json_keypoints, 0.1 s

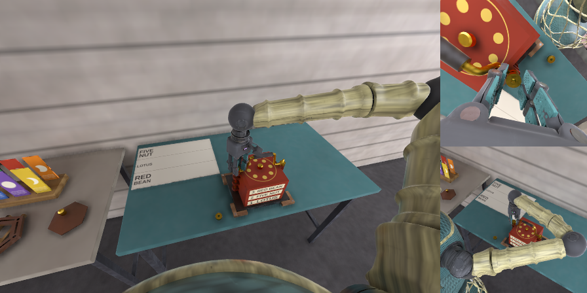R 566 -161 187, 0 0 -100, -47 88 0, 32. Base. Head -10 41. Camera 134 -15 694, 74 -13 -66, -17 -98 0
{"arm": {"points": [565.6, -160.5, 307.5, 578.0, -183.6, 187.6, 553.7, -138.2, 187.4]}, "base": [0.0, 0.0, 0.000], "head": [-0.174, 0.722]}

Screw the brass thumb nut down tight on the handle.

{"arm": {"points": [566.0, -160.0, 310.2, 580.9, -186.7, 190.4, 551.5, -134.0, 190.1]}, "head": [-0.171, 0.722]}
